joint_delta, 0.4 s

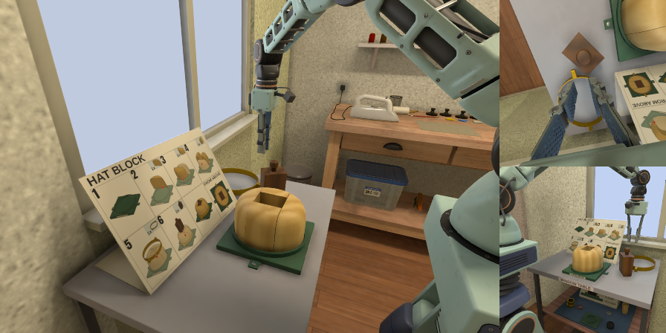R joints 18 47 -25 75 21 62 -48, 536 -318 187, 0 1 -100, -5 100 1, 25. Torso joints 427. Base. Camera 249 442 496, 36 -83 -43, -91 -41 2

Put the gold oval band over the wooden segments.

R532647501305483584541500 B500500500
